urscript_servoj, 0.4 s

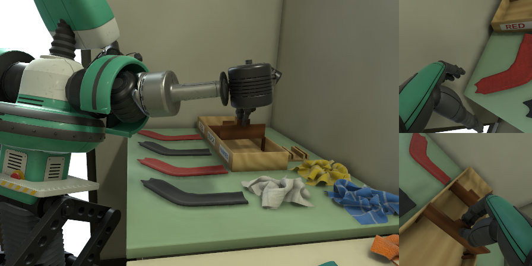R joints -27 103 44 93 126 -55 -44, 570 -368 118, 9 6 -99, 69 72 10, 0, tips 14 39 124, 21 54 125, 6 51 125, -10 43 56, -22 42 51. L joints 77 26 -40 118 39 -115 52, 532 87 160, 0 0 -100, -100 0 0, 96, tips 15 12 123, 21 -106 124, 4 -106 125, -13 -107 122, -28 -104 102. Torso joints 130. Base. Camera -527 -700 377, 88 40 -26, 43 -90 4
servoj([-0.4698, 1.7915, 0.7694, 1.6207, 2.2027, -0.9547, -0.7682]) # right
rq_move(255) # right
set_thumb([0.014, 0.039, 0.124]) # right
set_index([0.021, 0.054, 0.125]) # right
set_middle([0.006, 0.051, 0.125]) # right
set_ring([-0.010, 0.043, 0.056]) # right
set_little([-0.022, 0.042, 0.051]) # right
servoj([1.3418, 0.4571, -0.6991, 2.0581, 0.6736, -2.0109, 0.9123]) # left
rq_move(0) # left
set_thumb([0.015, 0.012, 0.123]) # left
set_index([0.021, -0.106, 0.124]) # left
set_middle([0.004, -0.106, 0.125]) # left
set_ring([-0.013, -0.107, 0.122]) # left
set_little([-0.028, -0.104, 0.102]) # left
set_torso([0.130])
set_base([0.000, 0.000, 0.0000])

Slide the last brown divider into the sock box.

servoj([-0.4789, 1.7902, 0.7671, 1.6207, 2.2108, -0.9460, -0.7755]) # right
rq_move(254) # right
set_thumb([0.013, 0.072, 0.107]) # right
set_index([0.020, 0.036, 0.116]) # right
set_middle([0.004, 0.033, 0.114]) # right
set_ring([-0.011, 0.042, 0.056]) # right
set_little([-0.021, 0.042, 0.051]) # right
set_base([0.000, 0.000, 0.0002])
